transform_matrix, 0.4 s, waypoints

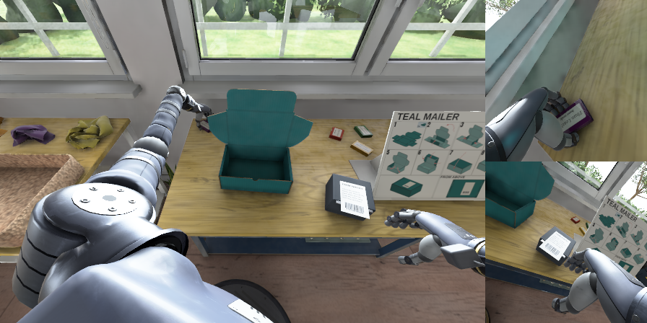R 441 -171 870, -3 14 -99, 92 40 3, 68, tips 15 5 124, 21 88 125, 4 89 125, -13 89 121, -27 90 109. L 599 629 765, 1 3 -100, -99 11 -1, 52, tips 15 -12 125, 21 -79 126, 4 -79 125, -13 -79 122, -27 -88 110. Base. Head 36 48. Camera 114 46 1302, 54 39 -74, 59 -81 0
right matrix: -0.398 0.917 -0.026 0.441 0.907 0.398 0.141 -0.171 0.140 0.033 -0.990 0.870; gripper: 0.068; thumb: 0.015 0.005 0.124; index: 0.021 0.088 0.125; middle: 0.004 0.089 0.125; ring: -0.013 0.089 0.121; little: -0.027 0.090 0.109
left matrix: -0.108 -0.994 0.012 0.599 -0.994 0.108 0.033 0.629 -0.034 -0.009 -0.999 0.765; gripper: 0.052; thumb: 0.015 -0.012 0.125; index: 0.021 -0.079 0.126; middle: 0.004 -0.079 0.125; ring: -0.013 -0.079 0.122; little: -0.027 -0.088 0.110
base: 0.000 0.000 0.000
head: 0.627 0.840

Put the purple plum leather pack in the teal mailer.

right thumb: 0.015 0.006 0.124; middle: 0.004 0.088 0.125; little: -0.027 0.091 0.108
left matrix: -0.107 -0.994 0.012 0.599 -0.994 0.108 0.034 0.629 -0.035 -0.009 -0.999 0.765; gripper: 0.034; thumb: 0.015 -0.015 0.125; index: 0.021 -0.076 0.126; middle: 0.004 -0.076 0.124; ring: -0.013 -0.072 0.122; little: -0.027 -0.091 0.109
